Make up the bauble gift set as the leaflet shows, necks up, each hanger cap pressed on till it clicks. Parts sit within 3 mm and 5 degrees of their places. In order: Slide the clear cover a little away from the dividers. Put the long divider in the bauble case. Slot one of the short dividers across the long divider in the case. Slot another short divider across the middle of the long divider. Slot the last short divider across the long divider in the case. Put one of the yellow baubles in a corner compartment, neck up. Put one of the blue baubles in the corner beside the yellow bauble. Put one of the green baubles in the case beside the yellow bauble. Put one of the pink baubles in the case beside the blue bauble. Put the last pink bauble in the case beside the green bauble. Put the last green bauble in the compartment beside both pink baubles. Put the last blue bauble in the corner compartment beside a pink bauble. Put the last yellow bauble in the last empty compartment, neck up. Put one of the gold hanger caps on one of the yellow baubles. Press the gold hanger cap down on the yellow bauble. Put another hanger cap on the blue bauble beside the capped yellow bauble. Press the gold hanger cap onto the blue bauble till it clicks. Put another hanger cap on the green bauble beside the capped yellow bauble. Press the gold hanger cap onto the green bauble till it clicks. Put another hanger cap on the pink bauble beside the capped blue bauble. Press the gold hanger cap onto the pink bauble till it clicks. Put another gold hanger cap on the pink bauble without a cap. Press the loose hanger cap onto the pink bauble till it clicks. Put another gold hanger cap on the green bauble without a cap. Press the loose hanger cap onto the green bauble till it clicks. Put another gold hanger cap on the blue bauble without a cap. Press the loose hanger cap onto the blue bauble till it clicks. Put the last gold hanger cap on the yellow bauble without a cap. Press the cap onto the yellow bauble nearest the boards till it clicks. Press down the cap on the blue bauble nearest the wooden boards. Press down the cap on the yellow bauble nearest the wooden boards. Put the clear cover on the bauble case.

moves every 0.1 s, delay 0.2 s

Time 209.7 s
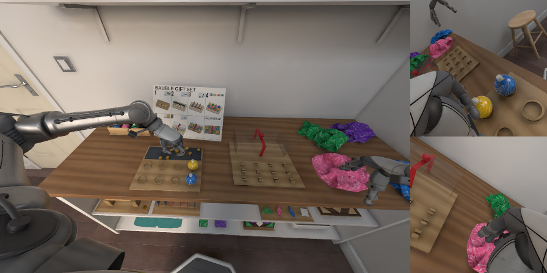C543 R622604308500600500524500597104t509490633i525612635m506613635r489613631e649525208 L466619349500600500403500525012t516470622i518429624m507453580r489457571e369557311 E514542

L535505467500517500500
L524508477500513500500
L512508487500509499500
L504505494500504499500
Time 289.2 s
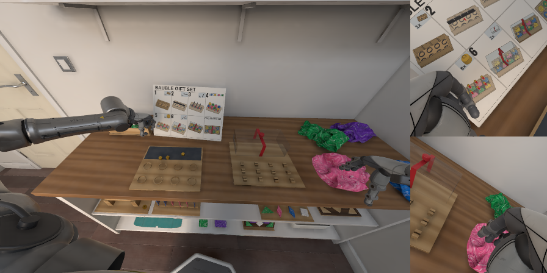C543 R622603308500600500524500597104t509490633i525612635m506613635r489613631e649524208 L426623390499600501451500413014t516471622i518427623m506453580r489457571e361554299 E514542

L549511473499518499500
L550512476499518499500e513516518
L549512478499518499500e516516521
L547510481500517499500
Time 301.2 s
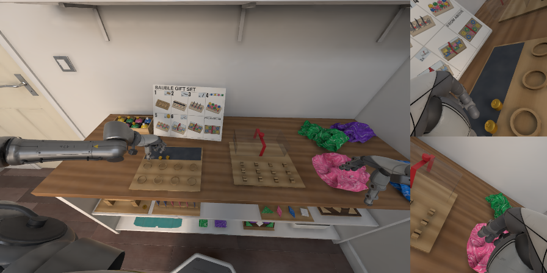C543 R622603308500600500524500597104t509490633i525612635m506613635r489613631e649524208 L439633362500600500433500426015t516471622i518427623m507453580r489456571e357553291 E514542

L507512498t500498500i500501500
L506516498t501495500i501504500
L502515499
L499509499t501495500i501504500
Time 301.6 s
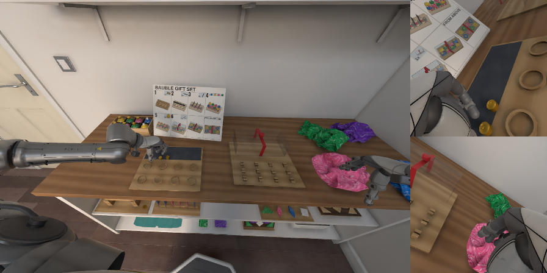C543 R622603308500600500524500597104t509490633i525612635m506613635r489613631e649524208 L441637362500600500433500426014t516471622i518428623m507453580r489456571e357556292 E514542

L499502499t501495500i500504500
Lt501495500i500504501
Lt501495500i500504501
L500499499t500499499i500501499
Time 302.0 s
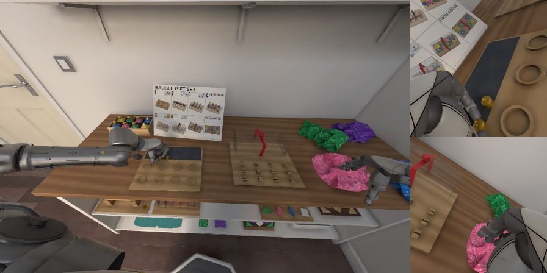C543 R622603308500600500524500597104t509490633i525612635m506613635r489613631e649524208 L441640362500600500433500426005t517464622i518433623m507453580r489456571e357560293 E514542

L499492499t500496498i500504498m500500498r500500498
L497483502t500493497i501507496m500500496r500500497
L486476512500498500500t500493498r500500497
L475475522500497499500t500493498m500500497r500500497
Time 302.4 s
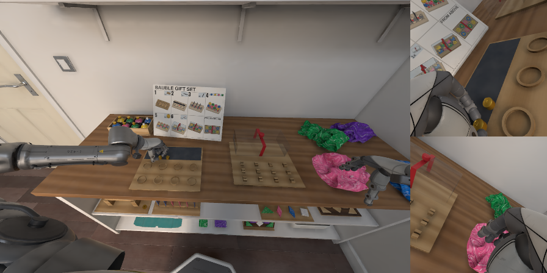C543 R622603308500600500524500597104t509490633i525612635m506613635r489613631e649524207 L441638362500600500433500426004t517463622i518433623m507453579r489456570e357559292 E514542

L467479531500497499500t500493498m500500497r500500497
L464484537500497500500t500493498m500500497r500500497
L465487542500496501500t500493498m500500497r500499497
L469488545500496501500t500493498m500500497r500499497
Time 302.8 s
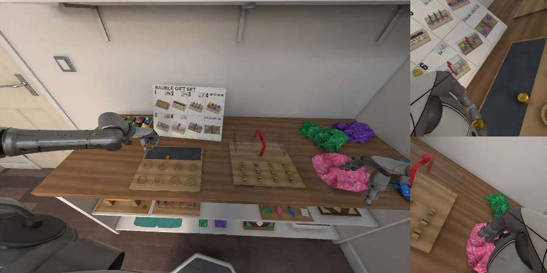C543 R622603308500600500524500597104t509490633i525612635m506613635r489613631e649524208 L429629373501600500435500424003t518463622i518434623m507453575r489456566e357549292 E514542

L473489548500496500500
L477490550501496500500t500493498m500500497r500499497
L479492551501496501500t500493498m500500497
L480492551501496501500t500493498m500499497e521514532
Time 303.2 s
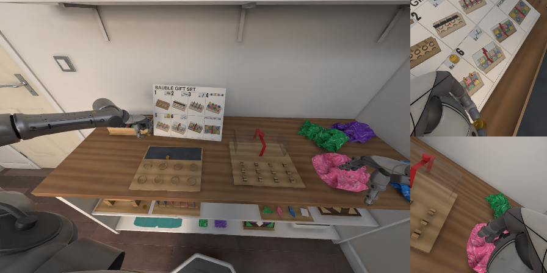C543 R622603308500600500524500597104t509490633i525612635m506613635r489613631e649524208 L416624393502600499440500420003t518463622i518434623m507453571r489455563e360549298 E514542

L481492552501496501500t500493498r500499499
L482493552501496501500t500493498m500498499
L483496550501496501500t500493498
L484499547501497502500t500493498
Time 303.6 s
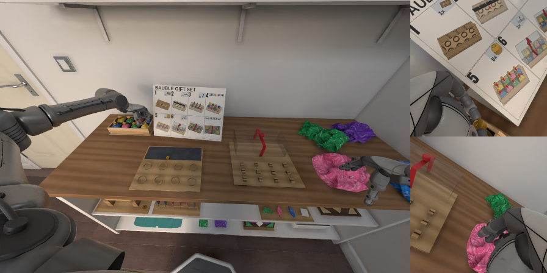C543 R622604308500600500524500597104t509490633i525612635m506613635r489613631e649524207 L408621416502600499444500417003t518463622i518434623m507452568r489454560e369555311 E514542

L488503534501497502500t500493498
L493506520t500493498
L496504508501498501500t500493498
L498502502t500493498
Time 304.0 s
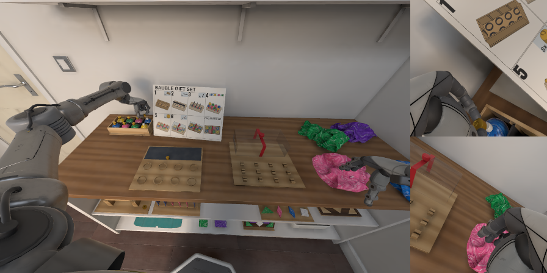C543 R621604307500600500524500597104t509490633i525612635m506613635r489613631e649524207 L401622434502600499448500415004t518463622i518434623m507451568r489454560e386562327 E514542

L499500499t500493498
L500500499500500501500t500493498
Lt500493498
Lt500493498
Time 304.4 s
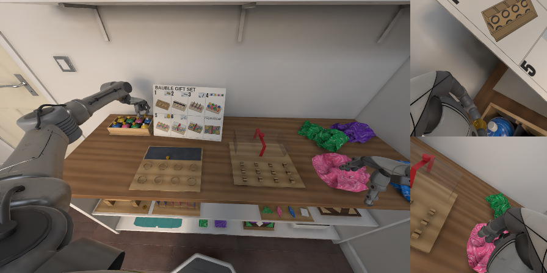C543 R622604307500600500524500597104t509490633i525612635m506613635r489613631e649524207 L401623435501600500448501414004t518463622i518434623m507451568r489454560e387562328 E514542

L501499498t500493498
L505502497501500501500t499493498
L509506497t499493498
L507508497t499493498
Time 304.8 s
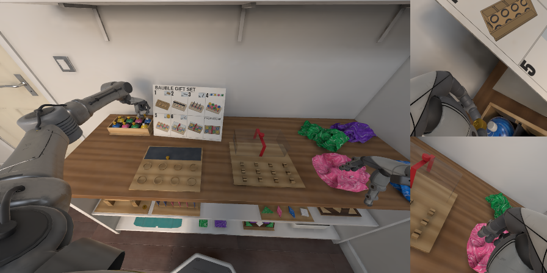C543 R621604307500600500524500597104t509490633i525612635m506613635r489613631e649524207 L402623435500600500448500414004t518463622i518434623m507451568r489454560e387563327 E514542

L503507499t499493498
L500507499t499493498
L500507499t500495498i501505498
L500504498t500498499i500502499
